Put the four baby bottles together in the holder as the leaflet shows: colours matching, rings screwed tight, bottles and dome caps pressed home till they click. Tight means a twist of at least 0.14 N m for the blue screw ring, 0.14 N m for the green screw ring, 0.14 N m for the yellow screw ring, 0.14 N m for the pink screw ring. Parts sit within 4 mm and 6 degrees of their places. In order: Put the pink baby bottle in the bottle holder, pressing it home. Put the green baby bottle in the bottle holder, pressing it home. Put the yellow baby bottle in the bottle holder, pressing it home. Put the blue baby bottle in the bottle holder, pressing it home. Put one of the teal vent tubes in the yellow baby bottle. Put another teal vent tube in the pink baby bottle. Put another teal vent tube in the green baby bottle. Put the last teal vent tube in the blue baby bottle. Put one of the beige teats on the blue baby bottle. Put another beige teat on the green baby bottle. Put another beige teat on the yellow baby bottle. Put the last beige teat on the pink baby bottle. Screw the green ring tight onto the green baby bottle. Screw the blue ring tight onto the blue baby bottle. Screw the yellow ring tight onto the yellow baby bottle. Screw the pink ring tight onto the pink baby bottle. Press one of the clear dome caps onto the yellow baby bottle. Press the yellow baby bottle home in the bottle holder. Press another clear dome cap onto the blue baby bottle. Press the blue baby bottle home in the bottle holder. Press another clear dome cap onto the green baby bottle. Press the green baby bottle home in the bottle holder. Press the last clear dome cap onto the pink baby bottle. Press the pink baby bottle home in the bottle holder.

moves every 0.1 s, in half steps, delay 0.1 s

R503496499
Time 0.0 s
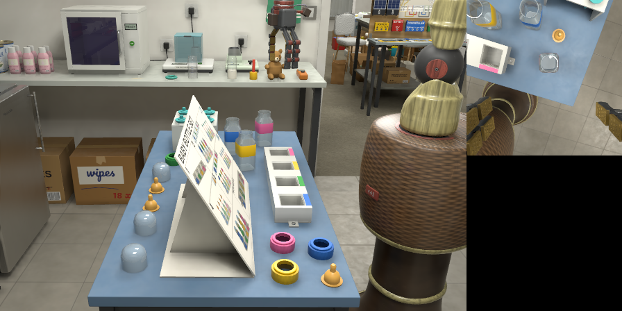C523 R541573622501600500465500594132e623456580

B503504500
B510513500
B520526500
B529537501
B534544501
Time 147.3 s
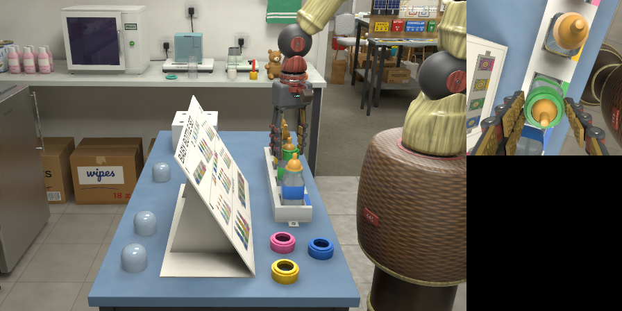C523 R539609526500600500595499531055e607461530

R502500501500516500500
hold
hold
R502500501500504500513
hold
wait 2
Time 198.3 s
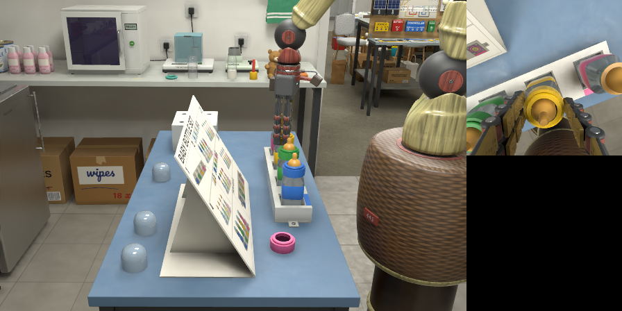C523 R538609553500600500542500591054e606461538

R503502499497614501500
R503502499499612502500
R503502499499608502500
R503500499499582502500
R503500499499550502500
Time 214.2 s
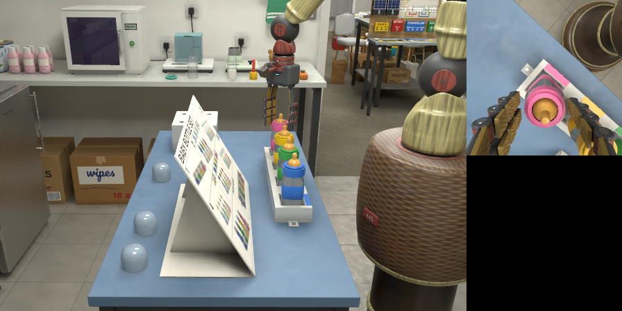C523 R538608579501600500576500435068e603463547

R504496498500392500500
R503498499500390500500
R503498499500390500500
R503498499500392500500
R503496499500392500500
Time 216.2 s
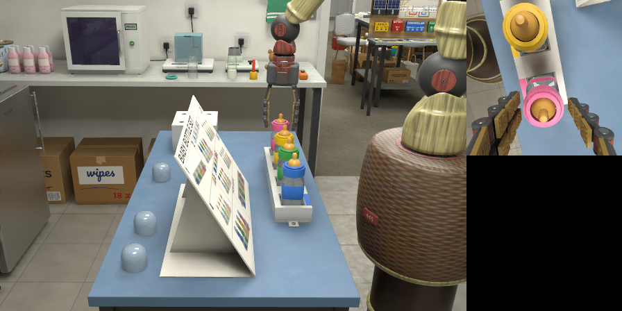C523 R538608579500600500400500506068e603463547

R504496498500456500500
R501496498500482500500
hold
hold
R503498499
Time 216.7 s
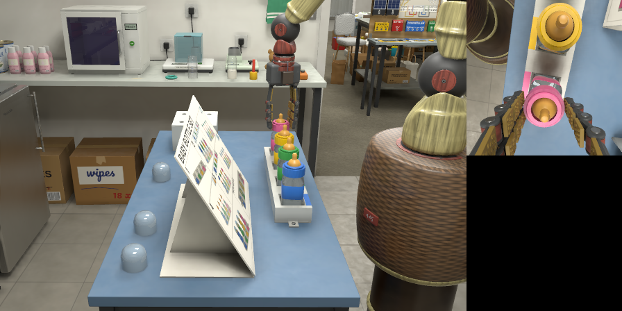C523 R538607579500600500403500477055e603463547

hold
hold
R503498499500524500500
R503500499500552500500
R503500499500582500500
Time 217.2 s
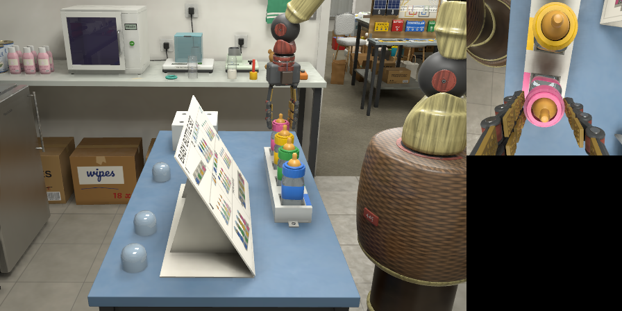C523 R538608579500600500401500487055e603463547

R503500499500600500500
R503502499500608500500
R501502498499610502500
R501502498499610502500
R501502498500612500500
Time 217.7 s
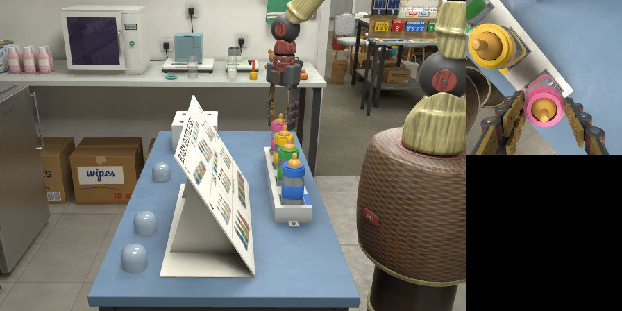C523 R538608579500600500426500567055e603463547

R501502498500612500500
R501502498500610500500
R503502499501610503500
R503502499501610503500
R503502499499612502500
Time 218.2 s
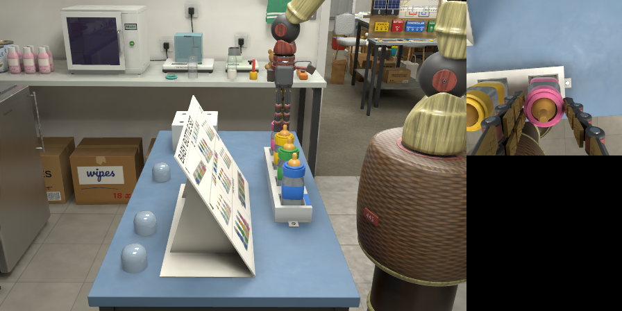C523 R538608578500600500512500599055e603463547

R500502500500612500500
R500502500500610500500
R503502499500610500500
R503502499499610502500
R503502499499612502500
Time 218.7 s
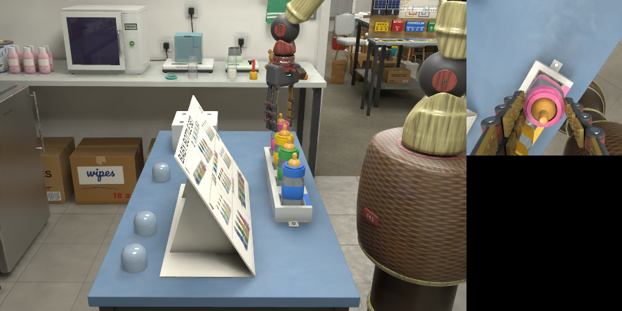C523 R538608578501600500588499548054e602463547

R503502499500612500500
R503502499500610500500
R503502499500610500500
R503502499499610502500
R503502499500612500500
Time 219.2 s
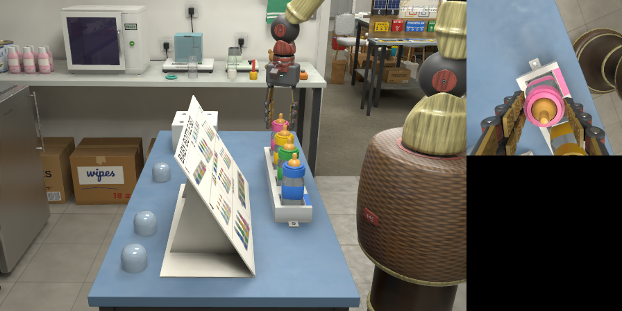C523 R538608579501600500590499456054e602463547

R503502499500606500512
R503502499502578501500
R503502499502546501500
R503502499500520500500
hold
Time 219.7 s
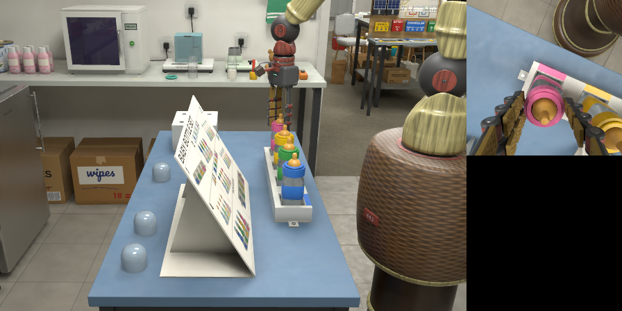C523 R538608578501600500543500410055e602463547

R503500499
R503496499501498503500
R504492498501486503500
R504494498502472501500
R503496499500454500500
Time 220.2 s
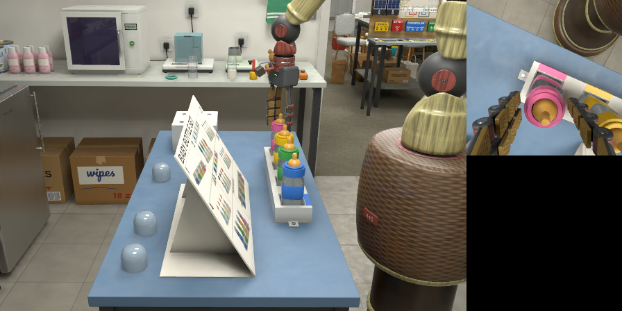C523 R538608579500600500547500412067e603463547

R501498498500440500500
R503496499500418500500
R504496498500400500500
R504496498500390500500
R503498499500388500500
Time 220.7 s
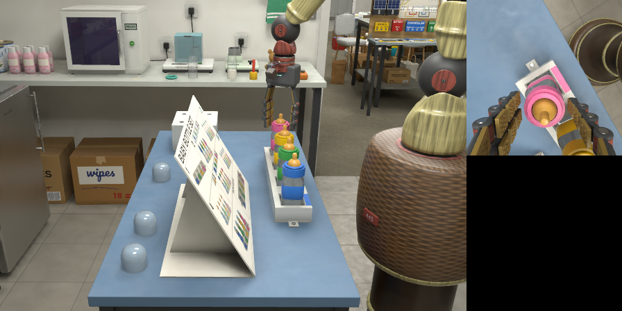C523 R538608579500600500592500460067e603463547

R503498499502388501500
R503498499502388501500
R503496499500388500500
R503496499501388498500
R501496498500388500500
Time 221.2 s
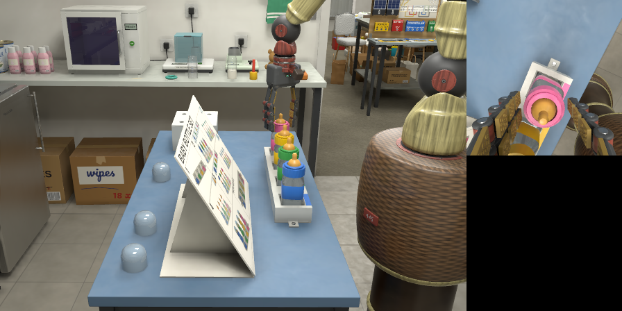C523 R538608579500600500585500553067e603463547

R501498498502388501500
R503496499502390501500
R504496498502390501500
R503496499500388500500
R503498499500388500500
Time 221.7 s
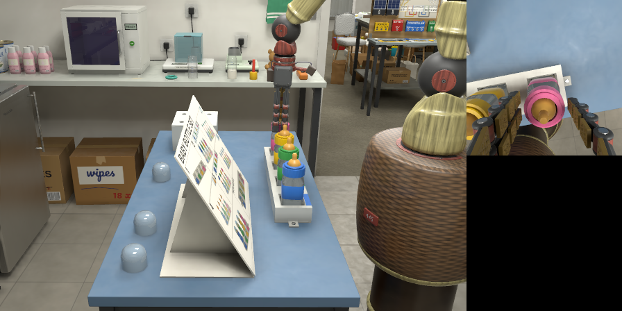C523 R538608578500600500505500600067e603463547

R503498499501388498500
R501498498502388501500
R501496498502388501500
R503496499500388500500
R504496498500388500500
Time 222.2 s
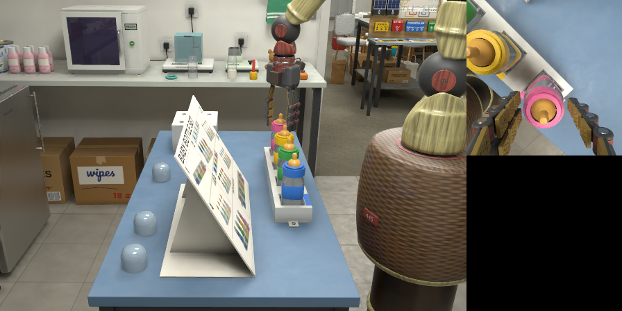C523 R538608579500600500420500560067e603463547

R503498499500388500500
R503498499502388501500
R503496499502388501500
R504496498500388500500
R504496498500394500475
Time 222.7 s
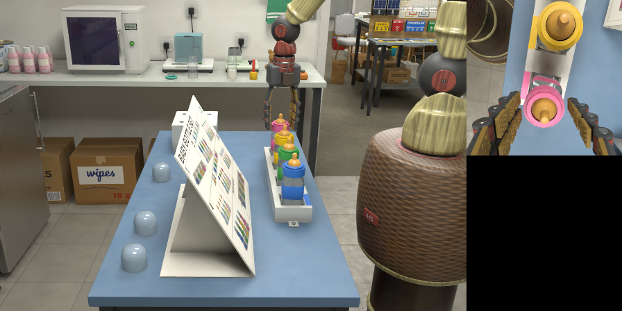C523 R538608579500600500405500467067e603463547

R501498498500422500500
R501496498502456501500
R503496499500482500500
R503496499500494500500
hold
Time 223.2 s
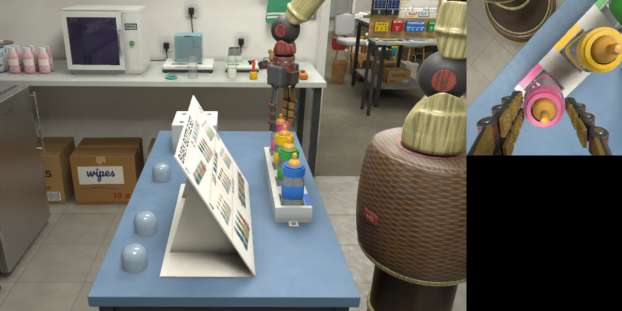C523 R538608579500600500432500427056e603463547

hold
R503498499500526500500
R503500499500554500500
R503500499500582500500
R503500499500600500500
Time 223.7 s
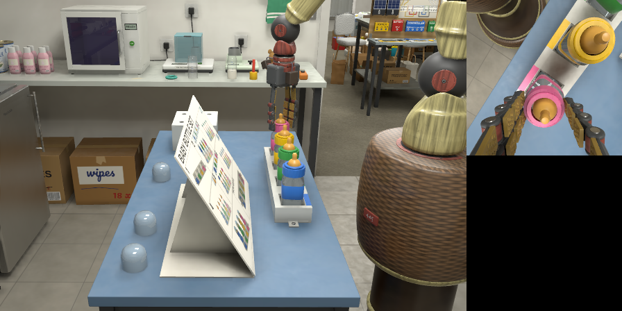C523 R538608579500600500417500445054e602463547

R503502499500612500500
R503502499500614500500
R503502499500614500500
R503502499500614500500
R501502498500614500500
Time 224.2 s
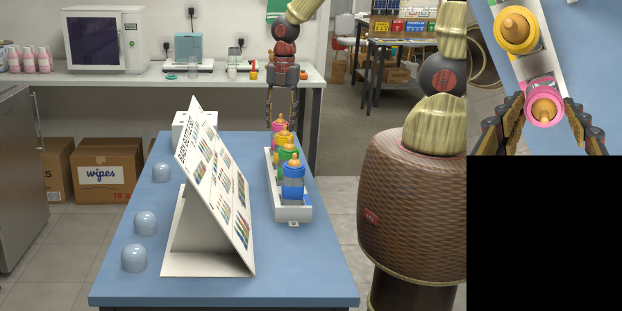C523 R538608579500600500407500536054e602463547

R501502498500614500500
R503502499499614502500
R503502499499614502500
R501502498500614500500
R501502498500614500500
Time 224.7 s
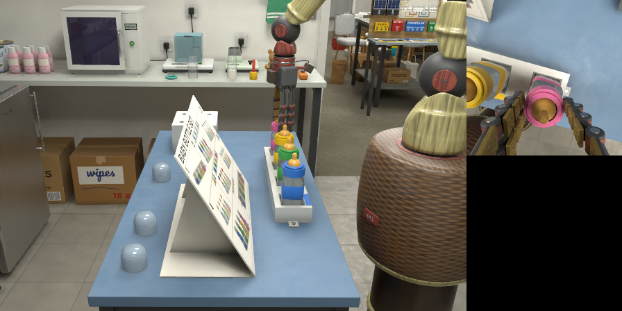C523 R538608579500600500478500598054e602463547

R501502498499614502500
R503502499499616502500
R503502499499616502500
R503502499500614500500
R501502498500614500500
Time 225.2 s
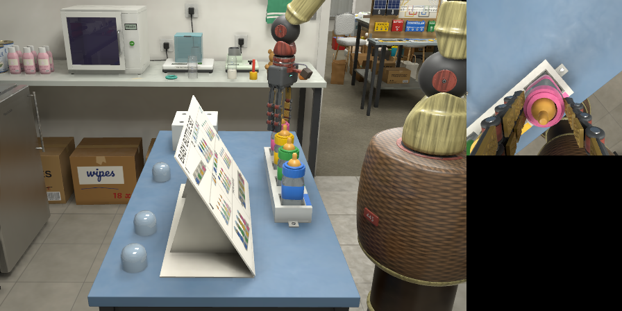C523 R538608579500600500569500572054e602463547

R501502498500614500500
R503502499501614503500
R503502499501610503500
R503502499499582502500
R502500501500552500500
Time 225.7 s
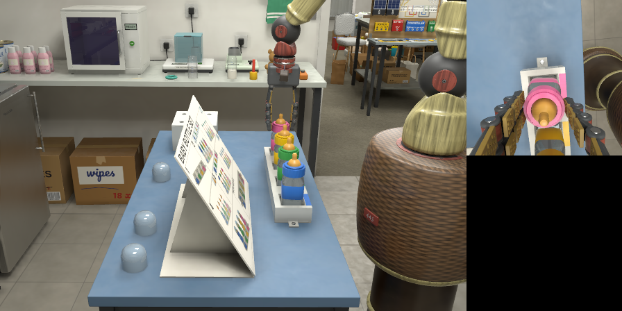C523 R538609578500600500599500487055e602463547

R502500501500524500500
hold
hold
R501498498502504501513
hold
hold
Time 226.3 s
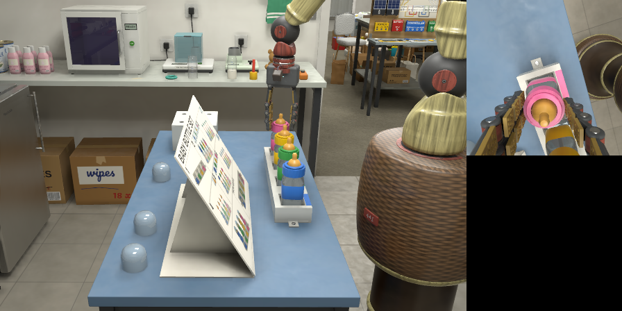C523 R538609579501600500597499474054e602463547

R503498499499504502500
R503498499
hold
hold
hold
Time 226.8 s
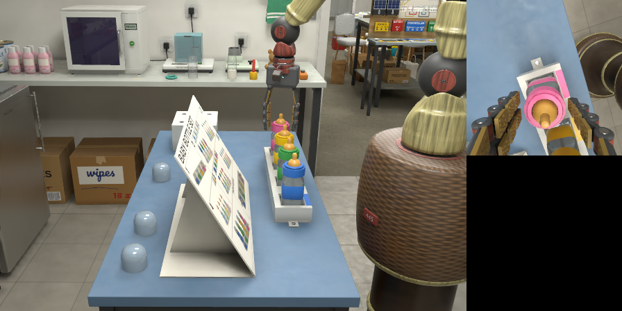C523 R538609579500600500596500472068e602463547

hold
R503478499
R501456498
R499426497499502502500
R496410495497504501500
R476410496494506501500
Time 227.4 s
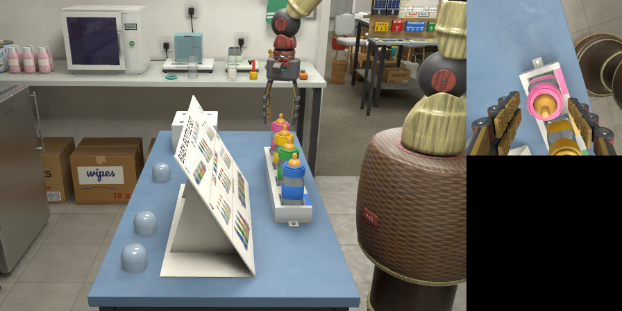C523 R538602578500600500596500472068e606461545

R453428497494508501500
R425462506494510501500
R404492519494512501500
R401520531492512502500
R401530538493512503500
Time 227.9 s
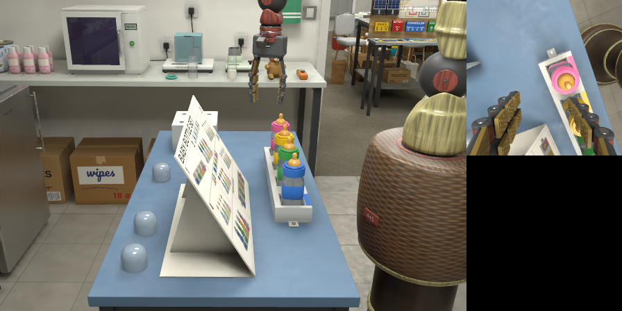C523 R524588579499600496594500465068e603460546

R407534540495512504500
R407536535497512505500
R407540528495512507500
R404542519495512507500
R406544495495512507500
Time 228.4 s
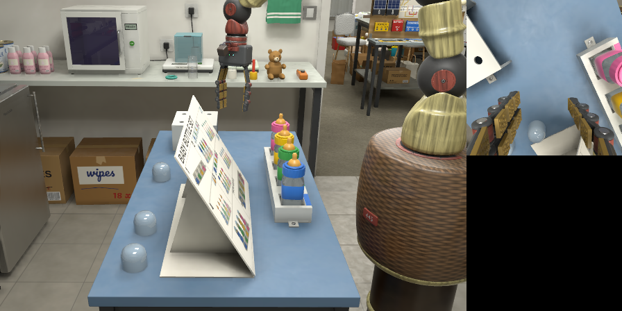C523 R499597588497600491590499456068e581472557

R414548469497512505500
R435546436497512505500
R456540413497512505500
R476534398498512506500
R489532393499512504500
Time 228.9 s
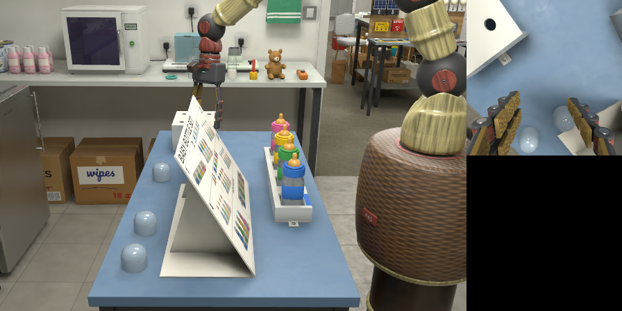C523 R480609579494599487585499447068e567482557

R499528397501512503500
R502526409499510502500
R506522431
R506518456499504502500
R505508479
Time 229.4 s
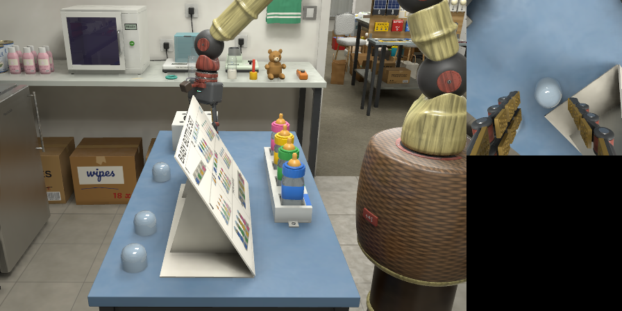C523 R478617556491599488580500439068e565483547

hold
hold
hold
R498510496
R493526493
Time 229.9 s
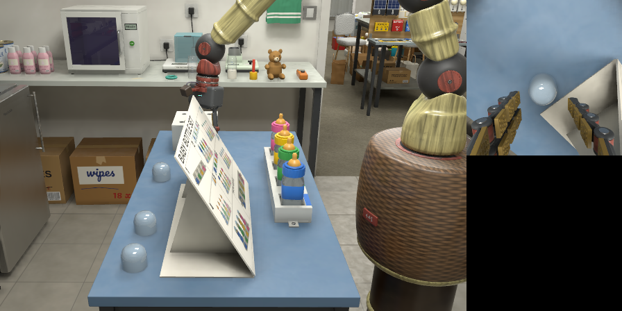C523 R479619553490599488579500439068e565483546

R495548494
R497556498
R503556499
R503544499
R504532498
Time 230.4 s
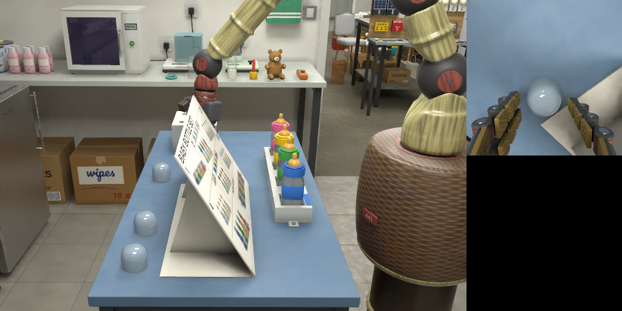C523 R477630553491599488579500439068e559489546

R504522498
R503512499
hold
hold
R503494499500500500472
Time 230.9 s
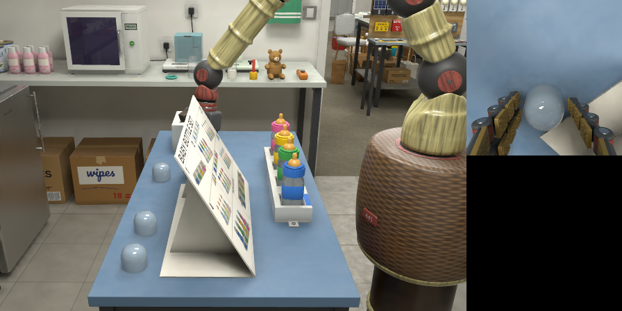C523 R477636553491599488579500439068e556493547

hold
hold
hold
hold
hold
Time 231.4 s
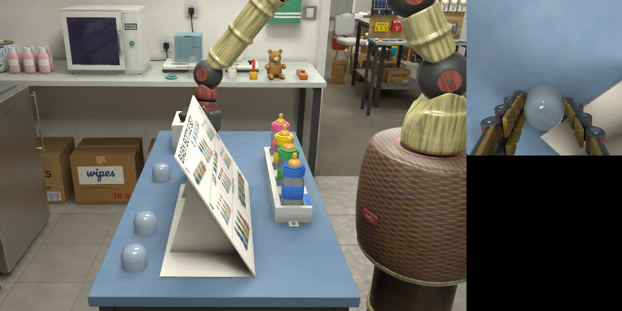C523 R477636553491599488579500439054e556493547

hold
hold
hold
hold
R503482499
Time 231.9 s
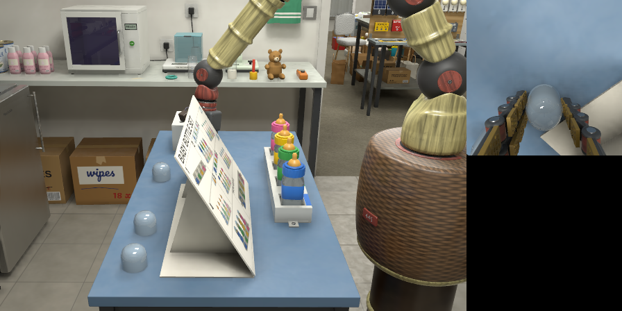C523 R477636553491599488579500439048e556493547

R504470505
R512460525
R522462549
R530458577
R538454592
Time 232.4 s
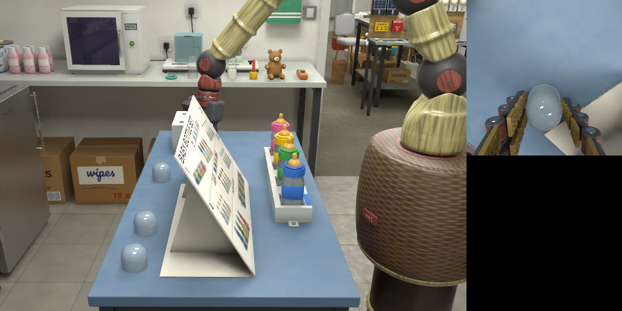C523 R480629559490599488579500439048e560489549

R550452596
R559446587500498500500
R572438567501488498500
R581430544501476498500
R588428507501470498500
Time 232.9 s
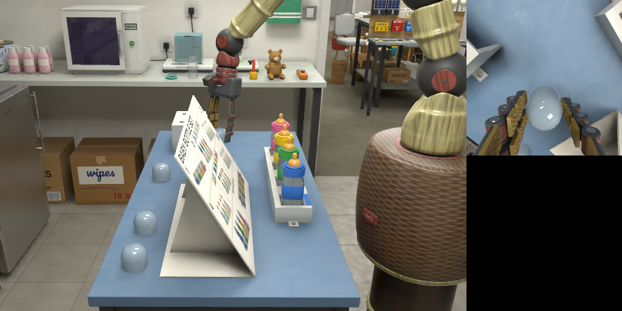C523 R493616580491599487582500443048e572481558

R589428477501468498500
R585432447501468498500
R581434432501466498500
R577440424499466497500
R574440422499466497500
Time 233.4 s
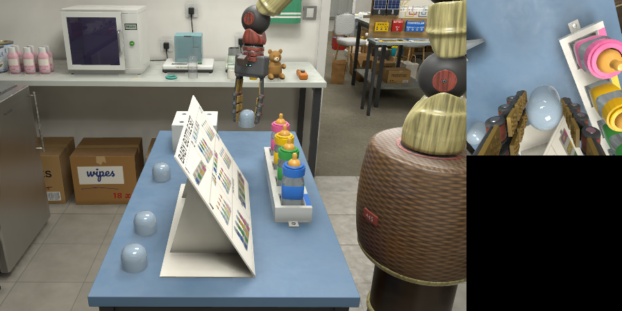C523 R514600572494599486594501467048e591467551

R576442422499466497500
R579444426499468497500
R579454438498470499500
R574468454497474498500
R554494474497482498500
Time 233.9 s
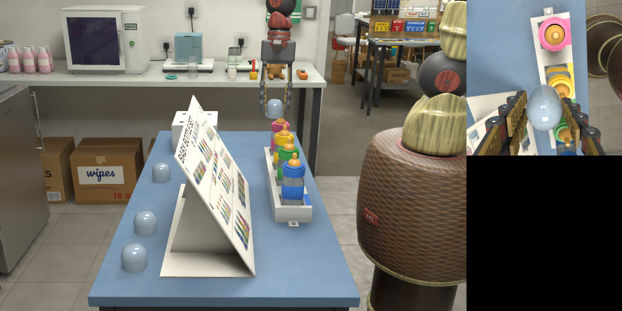C523 R533588555498599485600501493048e612458539

R532514488499488497500
R514518497
hold
R503498499
hold
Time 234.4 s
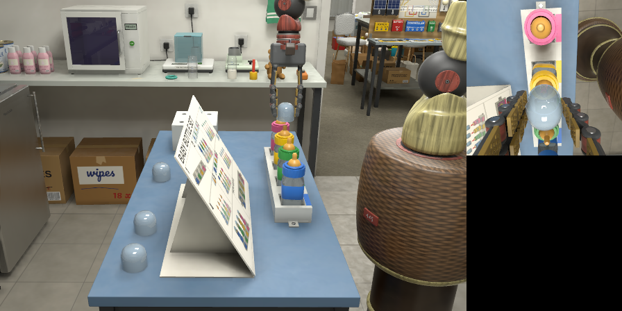C523 R538590553500599485600500500048e616457537

hold
hold
R500514500
R500532500
R503546499
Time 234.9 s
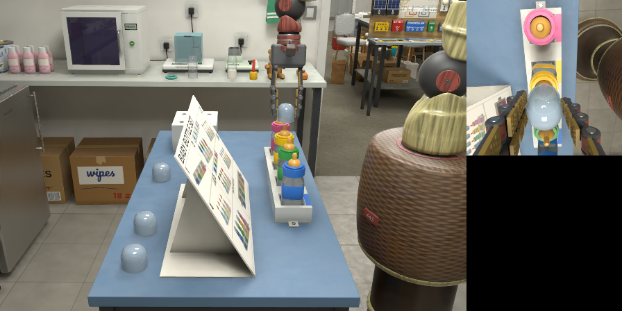C523 R539592553500599485600500500048e616457538

R503544499
R503534499
R503524499
R503516499
R503514499
